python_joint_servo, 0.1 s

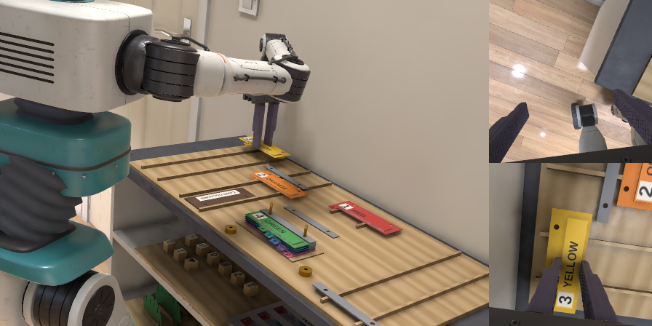R joints 81 25 -77 57 78 -93 -30, 606 -223 853, 1 0 -100, -87 50 -1, 27. L joints 101 45 -90 113 -80 94 -112, 410 179 953, 0 0 -100, 0 -100 0, 128. Torso joints 318. Base. Camera -917 -775 1399, 87 34 -35, 40 -91 11
right.servo_j([1.410, 0.441, -1.339, 0.989, 1.355, -1.621, -0.524])
right.gripper.move(0.027)
left.servo_j([1.765, 0.794, -1.573, 1.966, -1.393, 1.643, -1.962])
left.gripper.move(0.128)
torso.move(0.318)
base.move(0.000, 0.000, 0.000)

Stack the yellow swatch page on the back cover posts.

right.servo_j([1.461, 0.481, -1.349, 1.089, 1.405, -1.674, -0.461])
right.gripper.move(0.019)
left.servo_j([1.767, 0.794, -1.571, 1.964, -1.390, 1.646, -1.962])
torso.move(0.316)
